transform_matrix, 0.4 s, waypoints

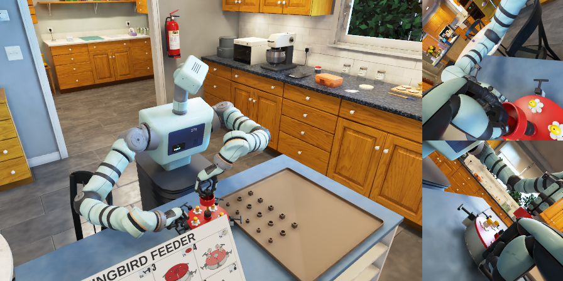R 485 -231 41, -4 42 -91, -8 90 42, 0, tips 18 37 68, 15 39 104, 5 37 63. L 503 -140 151, 0 0 -100, 30 95 0, 18, tips 12 -20 104, 20 -51 106, 5 -51 104. Base. Camera 1172 -576 752, -74 50 -45, 57 82 -1
right matrix: -0.996 -0.082 -0.037 0.485 -0.090 0.902 0.422 -0.231 -0.001 0.424 -0.906 0.041; gripper: 0.000; thumb: 0.018 0.037 0.068; index: 0.015 0.039 0.104; middle: 0.005 0.037 0.063
left matrix: -0.954 0.300 0.002 0.503 0.300 0.954 -0.002 -0.140 -0.003 -0.002 -1.000 0.151; gripper: 0.018; thumb: 0.012 -0.020 0.104; index: 0.020 -0.051 0.106; middle: 0.005 -0.051 0.104
base: 0.000 0.000 0.000

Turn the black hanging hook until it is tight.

right matrix: -0.996 -0.082 -0.035 0.485 -0.089 0.903 0.421 -0.230 -0.002 0.422 -0.907 0.041; thumb: 0.018 0.037 0.067; index: 0.015 0.040 0.104
left matrix: -0.770 0.638 -0.002 0.503 0.638 0.770 -0.003 -0.141 0.000 -0.004 -1.000 0.151; gripper: 0.003; thumb: 0.012 -0.032 0.102; index: 0.019 -0.042 0.103; middle: 0.005 -0.048 0.103
base: 0.000 0.000 0.001
